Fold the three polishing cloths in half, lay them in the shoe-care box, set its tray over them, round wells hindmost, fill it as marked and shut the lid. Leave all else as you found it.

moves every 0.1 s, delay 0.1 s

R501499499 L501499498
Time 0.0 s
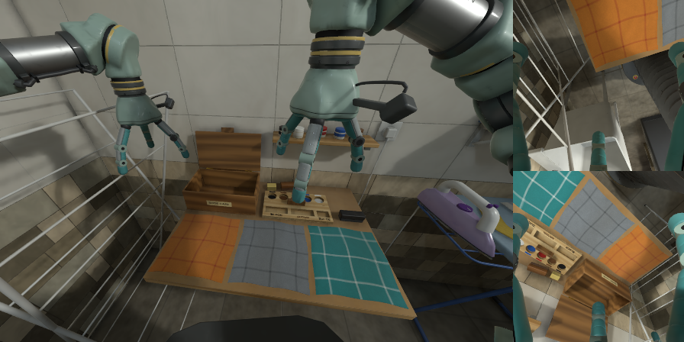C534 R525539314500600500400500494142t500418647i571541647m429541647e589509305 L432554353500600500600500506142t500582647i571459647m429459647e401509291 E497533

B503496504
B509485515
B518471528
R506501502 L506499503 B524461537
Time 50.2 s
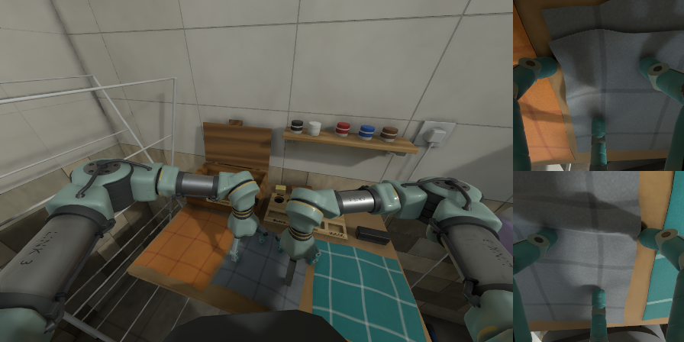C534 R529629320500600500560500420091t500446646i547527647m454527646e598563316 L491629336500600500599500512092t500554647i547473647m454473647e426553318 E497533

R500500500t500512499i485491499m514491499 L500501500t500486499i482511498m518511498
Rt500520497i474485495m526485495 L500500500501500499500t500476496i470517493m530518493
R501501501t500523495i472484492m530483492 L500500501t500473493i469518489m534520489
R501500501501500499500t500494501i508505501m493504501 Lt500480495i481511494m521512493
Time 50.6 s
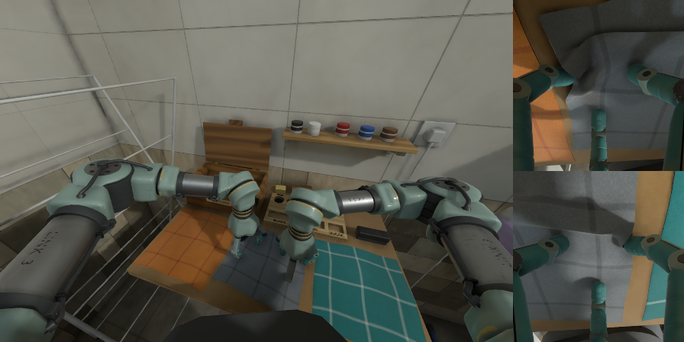C534 R529630320500600500560500420043t500467644i524514643m476514642e598563316 L491630337500600500599500512035t500531643i520488641m480489641e425554318 E497533

R500499500t500491503i513508504m487507504 L500499500501500500500t500491499i494504499m507504499
R500498500t500485503i518510504m482510504 Lt500503503i506497505m494496505
R499499500501500500500t500494501i505502501m492504502 L500499500502500500500t500509504i512493506m488493507
R500500500502500499500t500494501i502501500m491505502 Lt500520504i522487506m477487506
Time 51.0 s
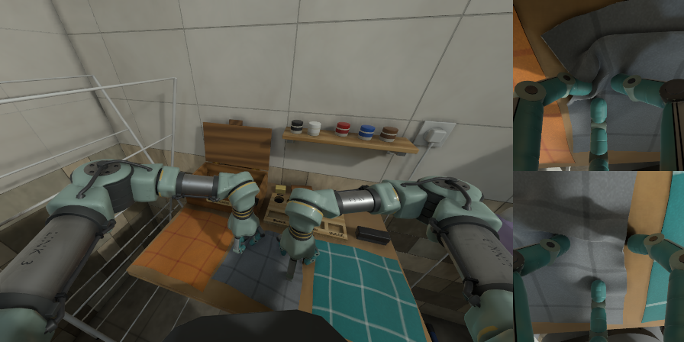C534 R529629321500600501560501420068t500456646i537522646m467519645e598562316 L491630337500600501599500512029t500526644i518490643m482490643e425554318 E497533

Rt500499500i499500500m498501501 L500498501502500499500t500507503i511494504m489493504
R500500499t500505499i494497499m504497500 Lt500514502i512493502m485491502
R499501500501500499500t500512498i487492497m512493498 L500500500501500499500t500507501m489494502
R500500501502500499500t500520496i477486493m523487493 Lt500505500i507496501m488493502
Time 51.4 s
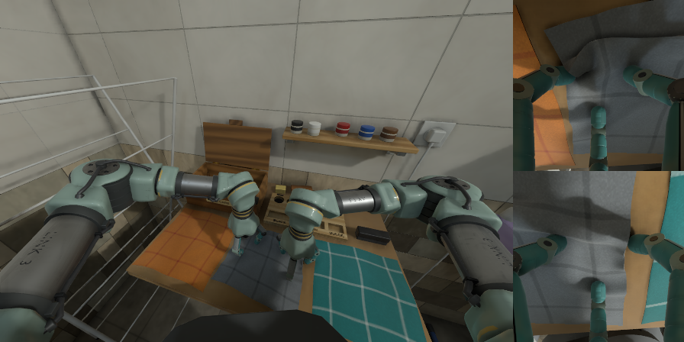C534 R529629321501600502560501420064t500457646i534520646m467519645e598562316 L492629338501600503599498512057t500540647i532482646m471483645e425554318 E497533

Rt500525493i472484488m531483487 L500500499501500499500t500497500i502499501m491495502
R500499501502500499500t500496502i508505503m492505503 L499501499i498501500
R499499498500500500500t500487504 L499499499500500500500m492496502
R499498498i519511507 Lm492496502
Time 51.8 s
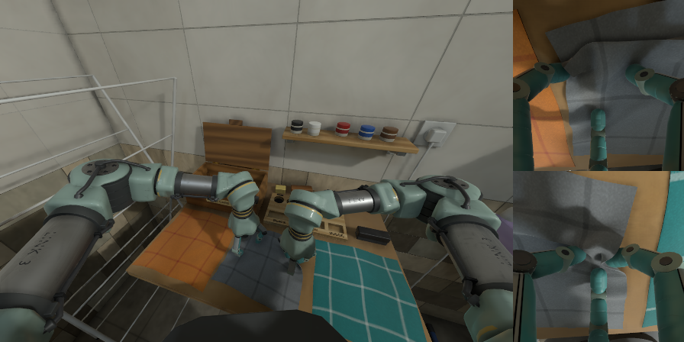C534 R529629322502600504559502420041t500467646i525514645m478513644e597562316 L492629338502600504599498511061t500539647i534480647m468481646e425553317 E497533

Rm488507503 Lm492496502
Rm489506502
R499500498m489506502
Rm489506502
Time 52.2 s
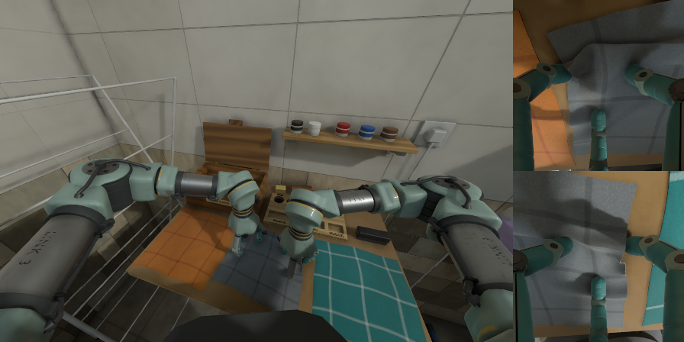C534 R529629322501600503559502420056t500462647i532519646m472516645e598562316 L492629338502600503599498511062t500539647i534480647m466480647e425553317 E497533

Rm489506502
Rm489506503
Rm489506503 Lm495497502
R499500498t500499500i502501500m487507503 L499500497m494497501
R500497499 L499497498
R501493500t500496500i503502500m485509502 L499494498501500500500t500503500i502499500m492496501
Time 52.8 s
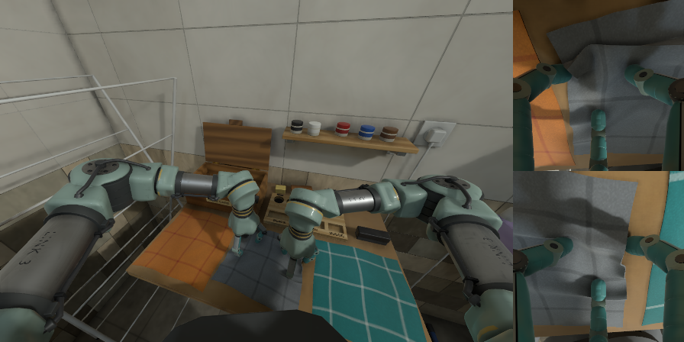C534 R529629322501600503559502420060t500462646i533519646m467519646e598562316 L492629338502600503599498511063t500539647i534480647m465480647e425553317 E497533

R502488501502500499500m485509501 L499489499
R502484501503500499500t500496500i503502500m489507499 L498485499502500499500t500504500i503498500m494497500
R501484499504500498500t500496500i504502500m502499499 L498485499503500498500t500504500i504498500m500500499
R499487495504500498500t500495500i505503500 L498488497504500498500t500505500i505497500
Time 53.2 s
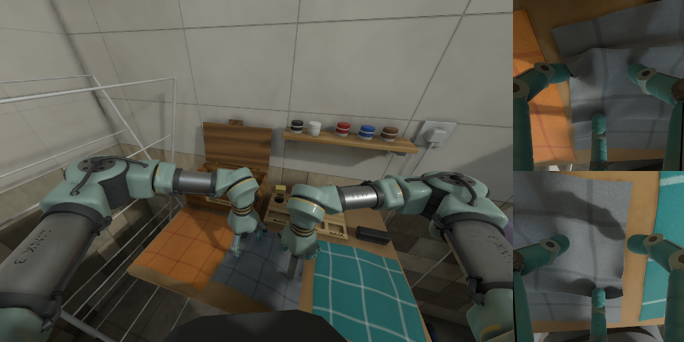C534 R530625322502600506559503420077t500457646i537521646m453527647e598558316 L492625338502600505599497511073t500543647i536479647m458476648e424551317 E497533

R494491486505500498500t500496500 L497493494505500498500t500504500m501500499
R490494477505500498500t500495500i505503500m501500500 L496496491506500498500t500504500i504498500
R488496474506500497500t500496500 L495497489506500497500t500504500i504498500m497498500
R489498476506500497500t500496500i504502500m498501500 L496498490506500497500t500504500
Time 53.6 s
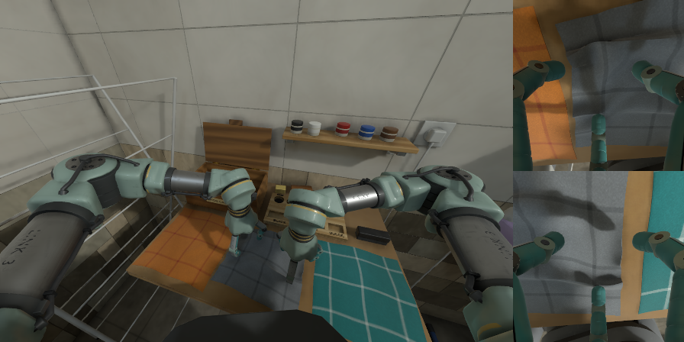C534 R528622317505599512560506420081t500451646i542524646m458525647e594556318 L491623336505599512599494511080t500548647i541476647m459476647e420550316 E497533

R493503484t500496500i504502500m497502500 L497502494504500498500t500505500i504497500m496498500
R497508492502500499500t500496500m497502500 L499507497m497498500
R500511498t500497500i503502500m497501500 L500509500t500503500i504498500m497498500
R501510500i502501500 L501509501
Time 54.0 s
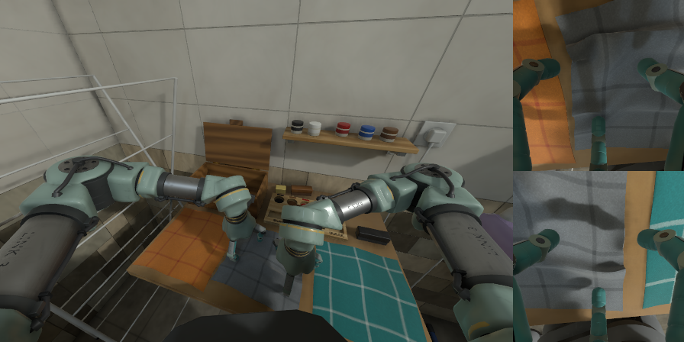C534 R527625313507599516560508420089t500447646i546526647m455527647e590558320 L490625335507599515599492511089t500553647i545474647m455474647e419551316 E497533

R500507500 L501505501
hold
hold
hold
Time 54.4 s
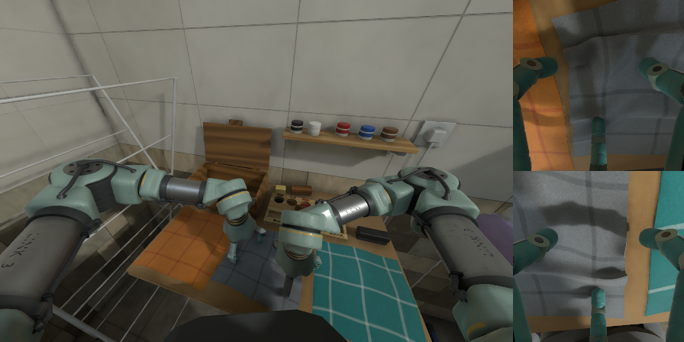C534 R527627313507599516560508420091t500446646i546527647m454526647e590559320 L491626336507599515599492511091t500553647i547473647m454473647e419552316 E497533

R500499499 L500499499
Rm499501499 L500500499
R500501500
R500502500 L500501499
R500502499
R500502499m500500501
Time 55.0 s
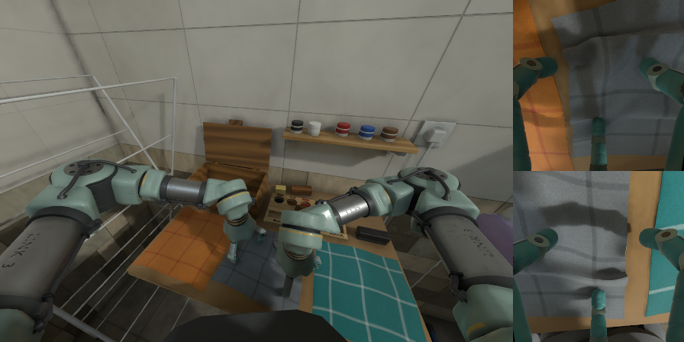C534 R527627314507599515560508420091t500446646i547527647m453527646e590559320 L491627336507599515599492511091t500553647i547473647m454473647e419553316 E497533

hold
L500501499m499500500
hold
R501501501m499501501 L500501500
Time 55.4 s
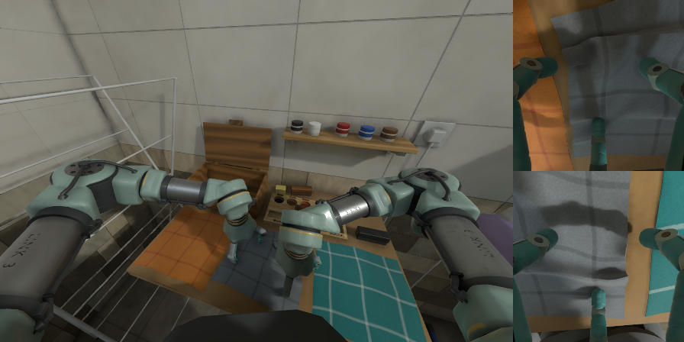C534 R527627314506599515560508420091t500446646i547527647m454527646e590560320 L491627336507599515599492511091t500553647i547473647m454473647e419553316 E497533

R502501502m498501501 L501500502m498500500
R502501503 L501500503
R502501503m499500501 L502500503
R502501503 L502500503
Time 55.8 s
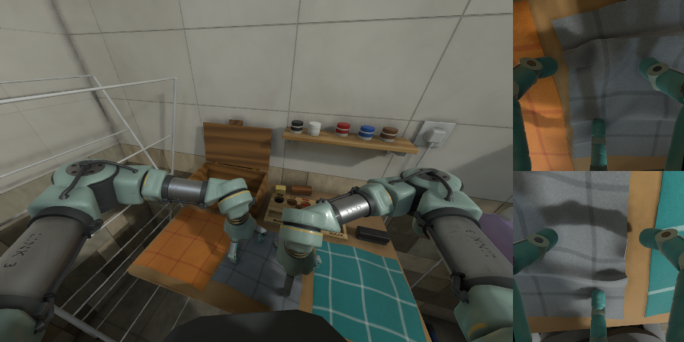C534 R527627314506599514560508420092t500446646i547527647m452528646e591560320 L491627337506599515599492511093t500553647i547473647m452472646e420553316 E497533

R502500504 L502500503m501501500
Rm502499501 L502500503
R502501504m503498501 L502500503m504502501
R502501504m505497501 L502500503m505503501
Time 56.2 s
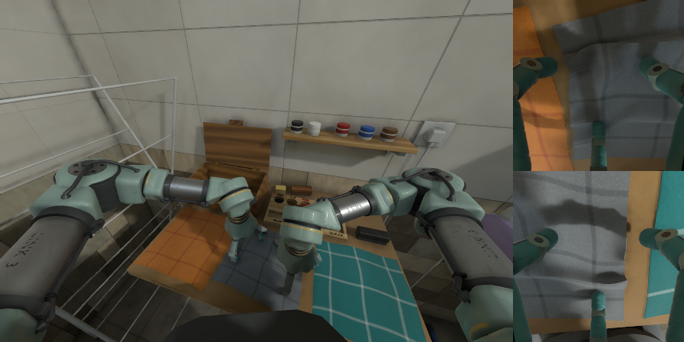C534 R527627316506599514560508420095t500446646i547527647m449529647e592559319 L492627338506599515599492511095t500553647i547473647m449471646e421553317 E497533

R502501504m506497501 L502501504m506504501
R502500504m508496501 L502500504m507504501
R502500504m510495501 L502500504m508505501
R502501505m510494501 L502500504
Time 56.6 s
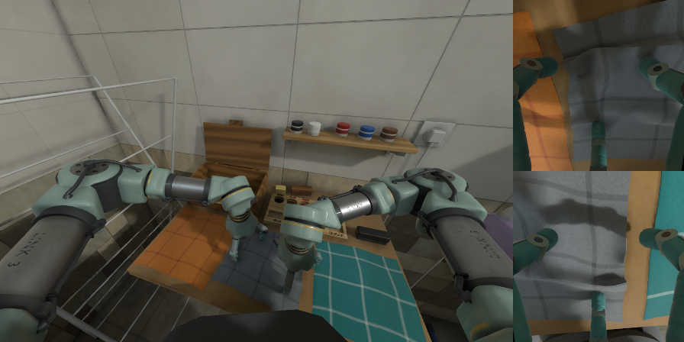C534 R528627317506599514560508420094t500446646i547527647m449529647e592559319 L492627339506599514599492511094t500553647i547473647m450471647e421553317 E497533

R502501504m510495500 L502500504m508505500
R502500504m510495500 L501500504m508505500
R502500503m509495500 L501500503
R502500502 Lm505503500
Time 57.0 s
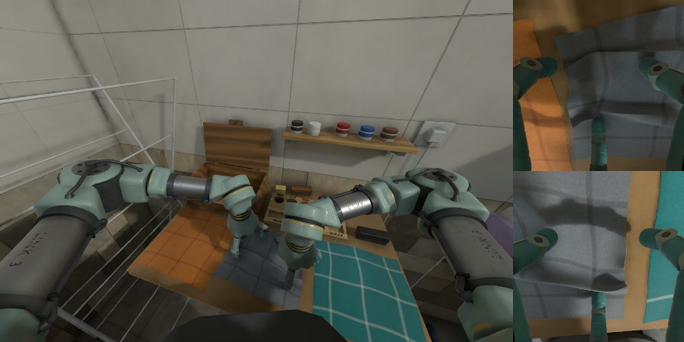C534 R528627318506599515560508420089t500446646i547527647m456526647e593559319 L492627340506599515599492511090t500553647i547473647m455475647e422553317 E497533

hold
Rm503498500 L500499500m502501500
Rm502499500
Rm501500500 Lm501500500
